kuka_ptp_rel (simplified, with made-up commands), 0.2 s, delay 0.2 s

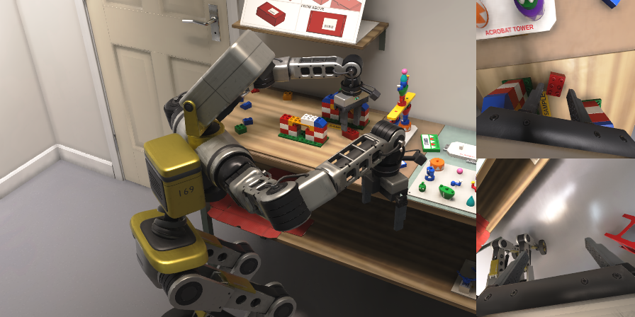R joints 25 118 -10 108 120 -98 12, 291 -447 159, 0 0 -100, 0 -100 0, 110. L joints 100 8 -94 49 -81 95 -39, 571 68 54, -1 0 -100, -98 -18 1, 46. Torso joints 215. Base. Camera -455 -1324 1074, 34 76 -55, 89 -45 -8

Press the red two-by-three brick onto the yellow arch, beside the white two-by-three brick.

R: PTP_REL {A1 -0.08, A2 -0.01, A3 0.05, A4 -0.03, A5 -0.01, A6 0.00, A7 0.00}
L: PTP_REL {A1 -1.12, A2 -0.03, A3 -0.39, A4 0.08, A5 -0.47, A6 -1.13, A7 0.02}
